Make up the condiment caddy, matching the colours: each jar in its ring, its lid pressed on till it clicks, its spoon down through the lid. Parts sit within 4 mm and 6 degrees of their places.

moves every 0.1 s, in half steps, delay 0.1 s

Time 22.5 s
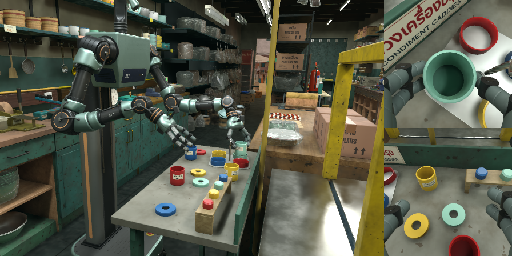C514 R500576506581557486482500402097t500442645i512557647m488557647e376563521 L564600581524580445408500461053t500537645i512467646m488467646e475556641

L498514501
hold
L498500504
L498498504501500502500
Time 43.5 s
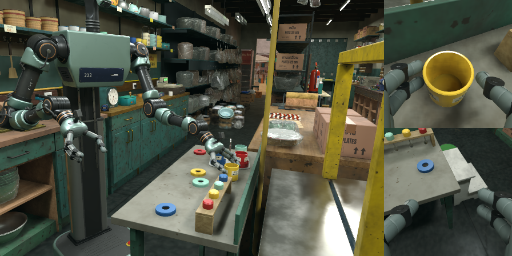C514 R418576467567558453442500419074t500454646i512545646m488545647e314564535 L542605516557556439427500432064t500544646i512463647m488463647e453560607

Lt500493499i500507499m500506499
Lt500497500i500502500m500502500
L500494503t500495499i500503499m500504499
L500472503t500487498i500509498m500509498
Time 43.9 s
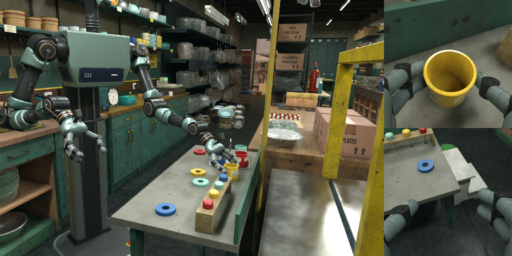C514 R418576467567558453442500419074t500454646i512545646m488545647e314564535 L542606516557556439427500432055t500539645i512466647m488466647e453559607

L499446506t500481496i500514497m500514497
L496420521t500484497i500512498m500512498
L490412539
L476422563t500487498i500510499m500510499
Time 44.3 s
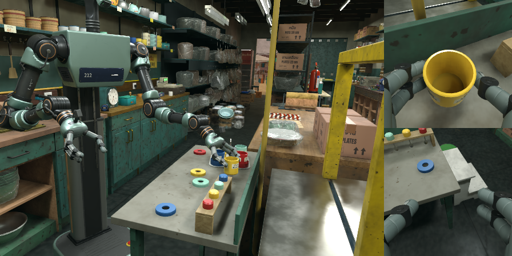C514 R418576467567558453442500419074t500454646i512545646m488545647e314564535 L542597518557556439427500432053t500537645i512467646m488467646e452561609

L462446580t500489498i500509499m500509499
L450464591t500490499i500508499m500508499
L449474593t500491499
L457480599t500492499i500507499m500507499
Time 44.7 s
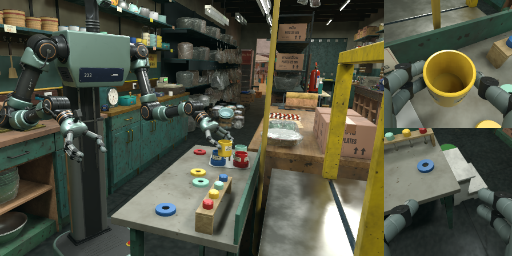C514 R418576467567558453442500419074t500454646i512545646m488545647e314564534 L535584533557556439427500432053t500537645i512467647m488467647e445567623

L471482604t500492499i500506499
L490482608m500506499
L507482607
L521488606t500493499
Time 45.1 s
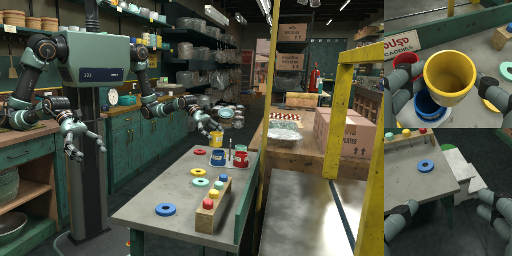C514 R418576467567558453442500419074t500454646i512545646m488545647e314564534 L529580555557556439427500432054t500538645i512467647m488467647e444568647

L530498601
L530524591
L526550580
L515568560
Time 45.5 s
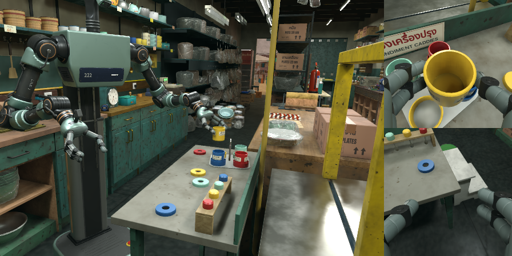C514 R418576467567558453442500419074t500454646i512545646m488545647e314564534 L534581575557556439427500432054t500538645i512467647m488467647e456553676

L506566536
L501552520
L499530508
hold
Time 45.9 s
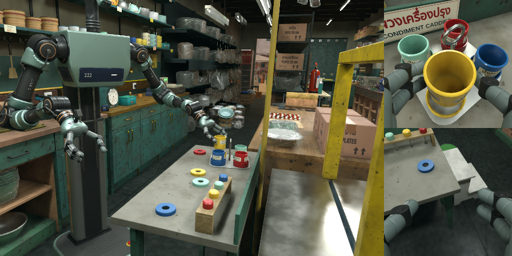C514 R418576467567558453442500419074t500454646i512545646m488545647e314564534 L537594584557555439427500432054t500538645i512467647m488467647e454551681

hold
L497498500
hold
L498500501
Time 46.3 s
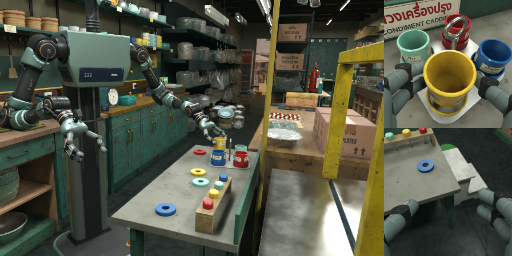C514 R418576467567558453442500419074t500454646i512545646m488545647e314564534 L537596585557556439427500432054t500538645i512467647m488467647e453552680

L497512503501500502500
L497526503504500505500
L498530501
L497526500
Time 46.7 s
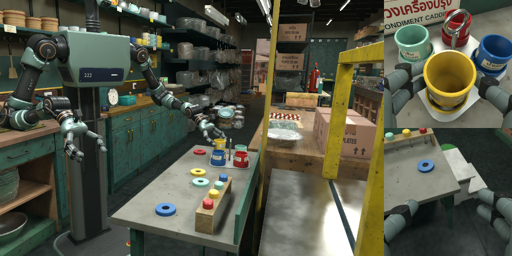C514 R418576467567558453442500419074t500454646i512545646m488545647e314564534 L537599585556557440427500432054t500538645i512467647m488467647e452553679

L497520500
L498514501
L498506501
hold
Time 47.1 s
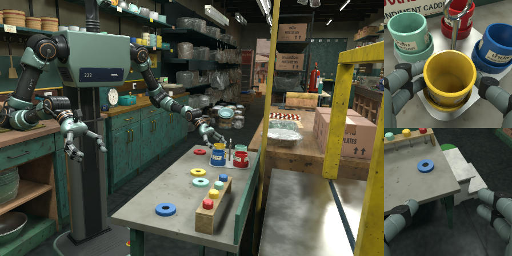C514 R418576467567558453442500419074t500454646i512545646m488545647e314564535 L537604585556558440427500432054t500538645i512467647m488467647e450556676

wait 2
Lt500496500i500503500m500503500
Lt500499500i500501500m500501500
L498496501t500501500i500498500m500498500
L497494503t500503500i500497500m500497500
L490482510t500504500i500496500m500496500
L479468522t500508500i500491500m500491500
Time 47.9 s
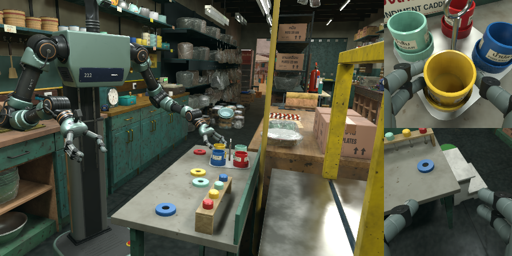C514 R418576467567558453442500419074t500454646i512545646m488545647e314564534 L537604585556558440427500432057t500540646i512465647m488465647e450556676

L462456533504496502500t500515500i500483500m500483500
L446454538508492504500t500521500i500477500m500478500
L431470535513486507500t500514500
L424490530518480509500m500490499
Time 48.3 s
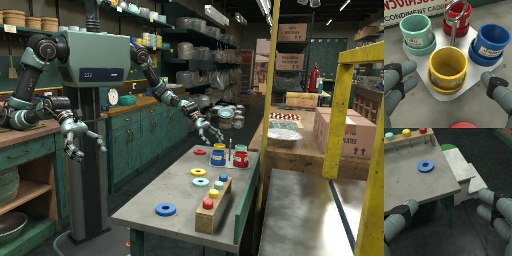C514 R418576467567558453442500419074t500454646i512545646m488545647e314564534 L531598590556560443428500430080t500551646i512453647m488453647e452546688

L427500528519476511500
L429504527519476511500
L439504523516480507500
L454502516512486506500
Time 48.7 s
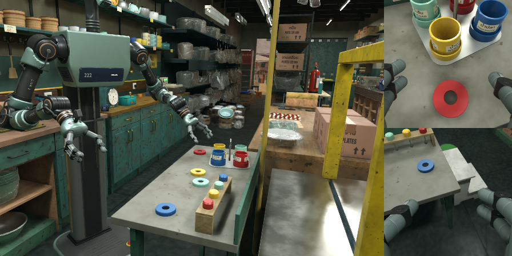C514 R418576467567558453442500419074t500454646i512545646m488545647e314564535 L515596598559571461440506420104t500561646i512440647m488440646e443547690

L475500510507492505500
hold
hold
L500500500
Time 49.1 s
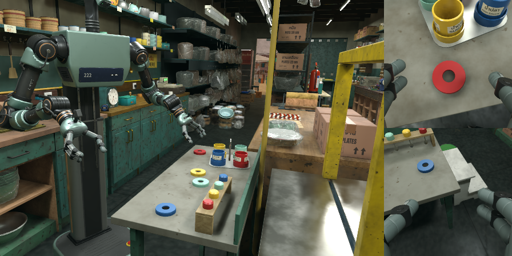C514 R418576467567558453442500419074t500454646i512545646m488545647e314564535 L508597600560574470446509416105t500561646i512440647m488439646e436551688

L500504500t500494500i500504500m500505500
L505524496t500486500i500511500m500513500
L513546494502502499500t500488500i500511500
L518558491i500511500m500513501
